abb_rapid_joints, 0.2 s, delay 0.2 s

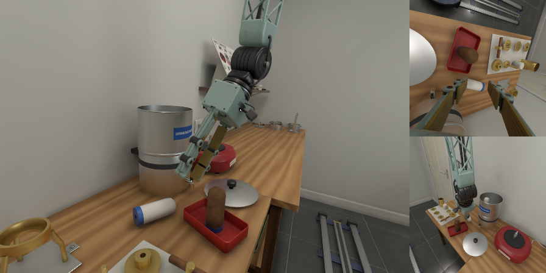R joints 10 39 134 98 29 -99, 658 60 154, 26 45 -86, 5 88 48, 66. Torso joints 164. Camera 414 471 372, 44 -86 -25, -88 -47 6
MoveAbsJ [9.6,39.5,133.6,98.4,29.5,-99.4], vmax, fine, tool0;
g_MoveTo 65.5;
Set_torso [163.6];

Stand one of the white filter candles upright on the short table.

MoveAbsJ [12.5,42.6,133.0,102.1,37.0,-69.9], vmax, fine, tool0;
